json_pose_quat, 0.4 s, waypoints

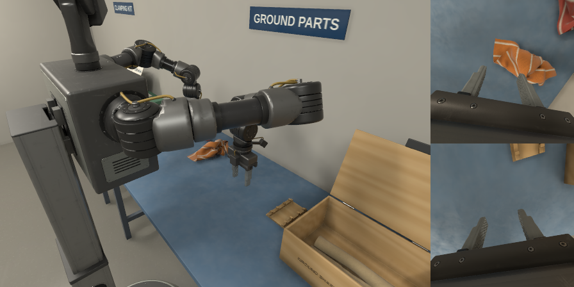R 441 -194 202, 0 0 -100, -4 -100 0, 58. L 561 297 186, 0 0 -100, 100 0 0, 59. Base. Camera -119 -760 803, 53 69 -49, 79 -62 -1
{"right": {"position": [0.441, -0.194, 0.202], "rotation": [0.001, -1.000, 0.020, 0.000], "gripper": 0.058}, "left": {"position": [0.561, 0.297, 0.186], "rotation": [0.001, -0.708, -0.706, 0.001], "gripper": 0.059}, "base": [0.000, 0.000, 0.000]}

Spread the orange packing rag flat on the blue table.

{"left": {"position": [0.548, 0.322, 0.053], "rotation": [-0.002, -0.713, -0.701, 0.001], "gripper": 0.034}}
